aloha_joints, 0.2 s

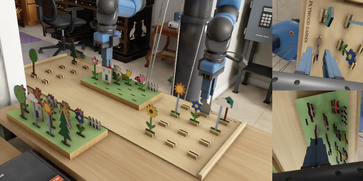R joints -19 6 97 0 -103 -70, 452 -87 123, 0 0 -100, -100 1 0, 3. L joints 17 -8 107 0 -100 -108, 370 306 96, 0 0 -100, 100 -2 0, 27. Torso joints 845. Base. Camera 1197 602 516, -72 -52 -45, -61 79 5
[0.301, -0.141, 1.875, 0.000, -1.738, -1.888, 0.29, -0.334, 0.107, 1.685, -0.001, -1.793, -1.225, 0.03, 0.845, 0.000, 0.000, 0.000]

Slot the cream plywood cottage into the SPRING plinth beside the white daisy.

[0.302, -0.143, 1.854, 0.000, -1.714, -1.888, 0.29, -0.333, 0.103, 1.678, -0.001, -1.781, -1.225, 0.00, 0.845, 0.000, 0.000, 0.000]
